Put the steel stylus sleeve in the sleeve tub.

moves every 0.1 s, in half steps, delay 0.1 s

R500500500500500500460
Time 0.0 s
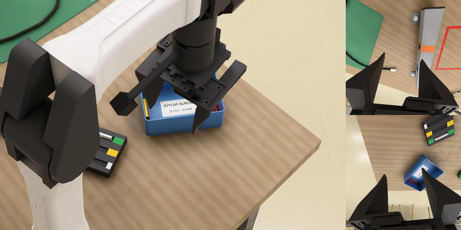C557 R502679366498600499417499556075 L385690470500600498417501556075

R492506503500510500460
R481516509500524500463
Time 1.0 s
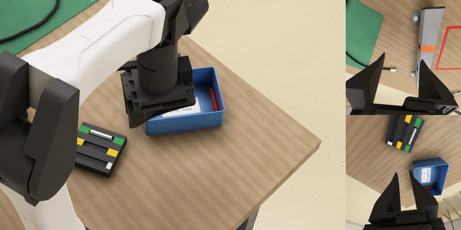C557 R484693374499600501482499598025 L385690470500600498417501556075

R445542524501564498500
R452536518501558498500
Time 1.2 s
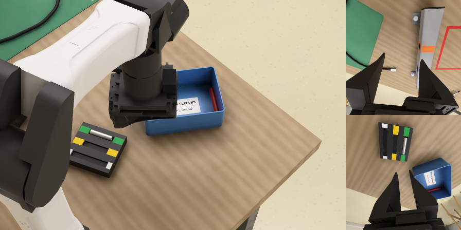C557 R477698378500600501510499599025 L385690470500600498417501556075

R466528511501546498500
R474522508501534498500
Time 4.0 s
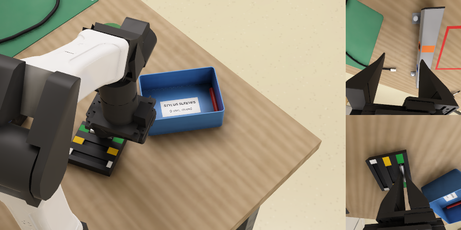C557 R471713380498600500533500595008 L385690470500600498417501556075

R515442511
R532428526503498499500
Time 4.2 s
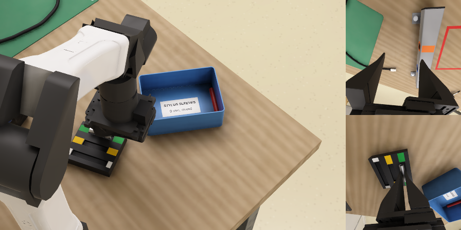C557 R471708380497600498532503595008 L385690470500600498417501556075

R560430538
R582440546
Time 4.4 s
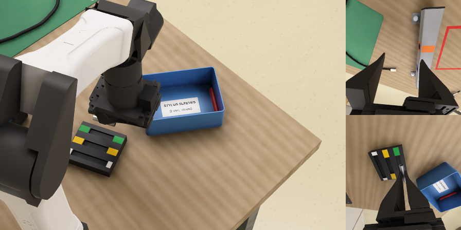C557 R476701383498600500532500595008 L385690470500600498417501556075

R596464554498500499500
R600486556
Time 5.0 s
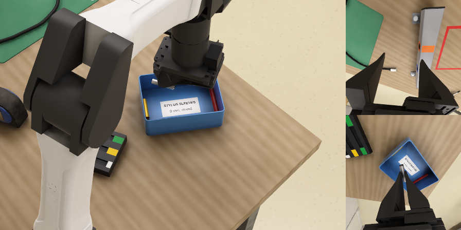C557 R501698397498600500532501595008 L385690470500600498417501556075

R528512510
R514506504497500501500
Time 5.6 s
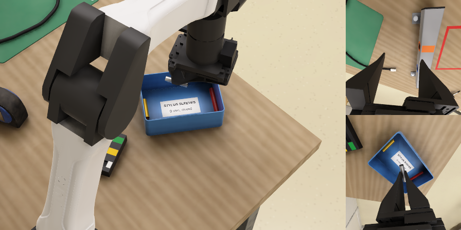C557 R504699398498600500532501595008 L385690470500600498417501556075

R501548494
R501552492
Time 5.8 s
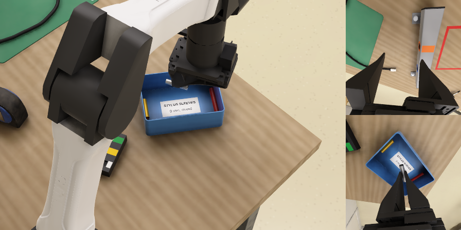C557 R504702398498600500532501595008 L385690470500600498417501556075

R501552492
R501550494
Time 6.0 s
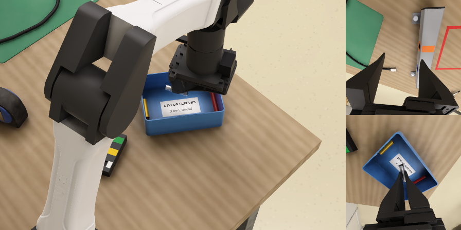C557 R504708398498600500532501595008 L385690470500600498417501556075

R501546494
R501538494
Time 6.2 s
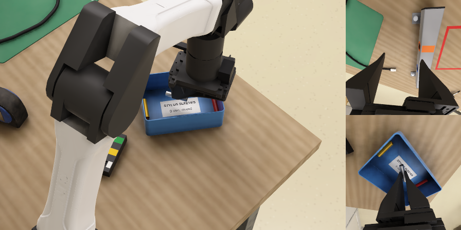C557 R504711398498600499532501595008 L385690470500600498417501556075

R501530494
R502524496
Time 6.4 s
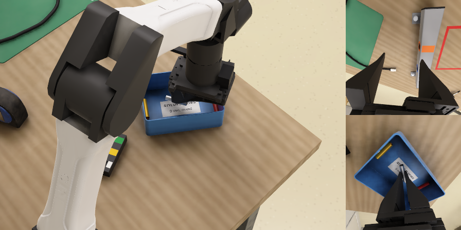C557 R504713398498600499532501595008 L385690470500600498417501556075

R502522496
R501522494
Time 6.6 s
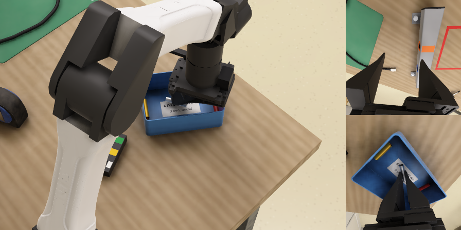C557 R504714398498600500532501595008 L385690470500600498417501556075

R501522494
R501520494
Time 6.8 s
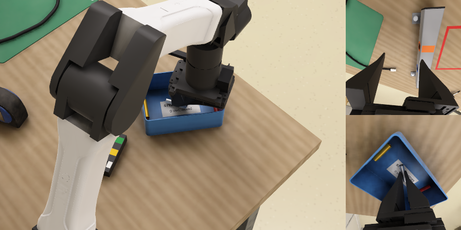C557 R504716398498600500532501595008 L385690470500600498417501556075

R500520496
hold
hold
R500500500500500500500
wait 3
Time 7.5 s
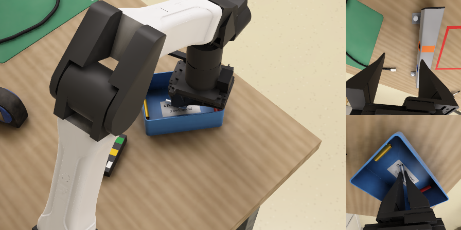C557 R504715398498600499532501595008 L385690470500600498417501556075

R502502501500500500516
hold
hold
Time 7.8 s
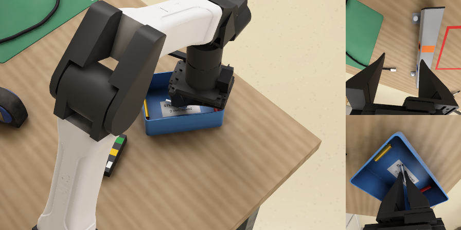C557 R504715397498600499532501595024 L385690470500600498417501556075

hold
hold
R501488503
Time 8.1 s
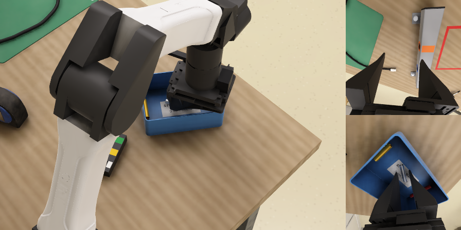C557 R504715398498600499532501595024 L385690470500600498417501556075

R503468503
R505442504
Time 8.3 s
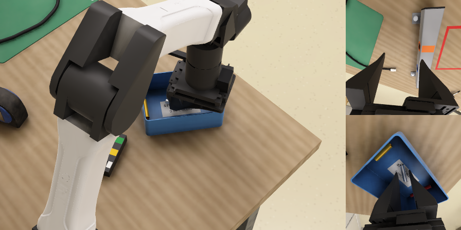C557 R504714397497600499532502595024 L385690470500600498417501556075

R504422506
R505410504503502497500
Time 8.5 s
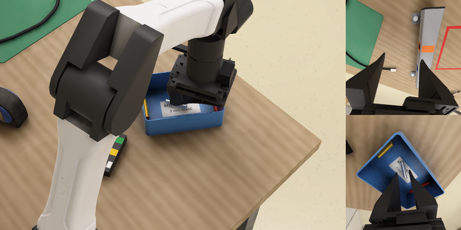C557 R504708398496600498532503595024 L385690470500600498417501556075

R505406504
R504418502
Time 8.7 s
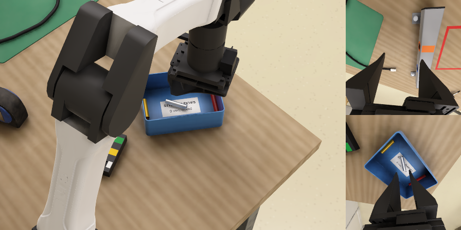C557 R504702398497600498532503595024 L385690470500600498417501556075

R502438501
R500462500
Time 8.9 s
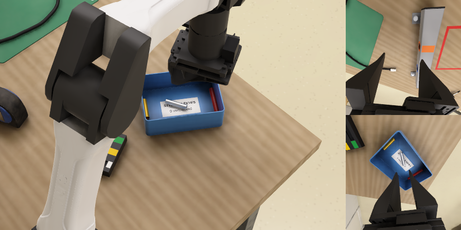C557 R504694398497600499532502595024 L385690470500600498417501556075

hold
hold
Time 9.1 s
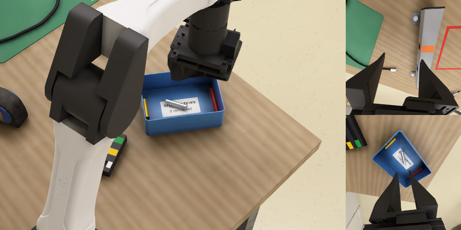C557 R504693398497600498532503595024 L385690470500600498417501556075

hold
hold
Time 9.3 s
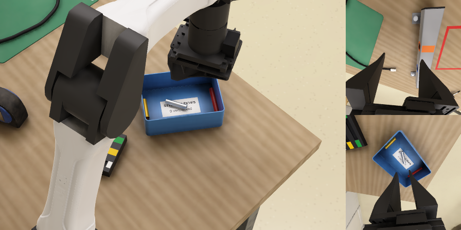C557 R504693398497600499532502595024 L385690470500600498417501556075

hold
hold
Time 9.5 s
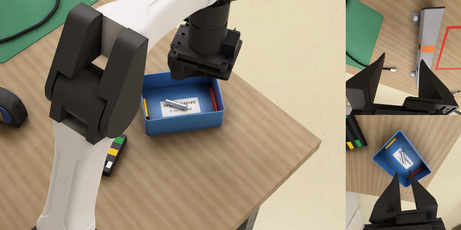C557 R504693398497600499532502595024 L385690470500600498417501556075

hold
hold
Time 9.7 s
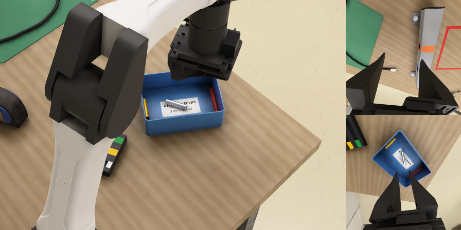C557 R504693398497600499532502595024 L385690470500600498417501556075

hold
hold
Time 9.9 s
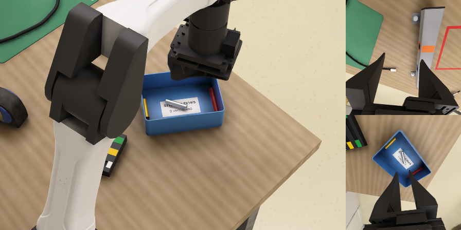C557 R504693398497600499532502595024 L385690470500600498417501556075

done
